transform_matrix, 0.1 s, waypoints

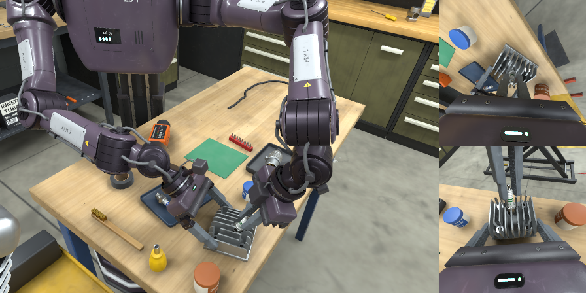R 524 249 33, 28 68 -67, 93 -38 0, 99. L 547 303 75, -16 -39 -91, 98 7 -20, 17. Base. Camera 968 176 588, -79 10 -60, 8 99 7
right matrix: 0.257 0.926 0.277 0.524 0.623 -0.378 0.685 0.249 0.739 -0.004 -0.674 0.033; gripper: 0.099
left matrix: -0.139 0.977 -0.160 0.547 0.918 0.066 -0.392 0.303 -0.373 -0.202 -0.906 0.075; gripper: 0.017
base: 0.000 0.000 0.000

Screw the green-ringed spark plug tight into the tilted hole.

right matrix: 0.258 0.926 0.277 0.524 0.622 -0.379 0.686 0.249 0.739 -0.005 -0.673 0.033; gripper: 0.089
left matrix: -0.830 0.535 -0.159 0.547 0.550 0.735 -0.396 0.303 -0.095 -0.416 -0.904 0.075
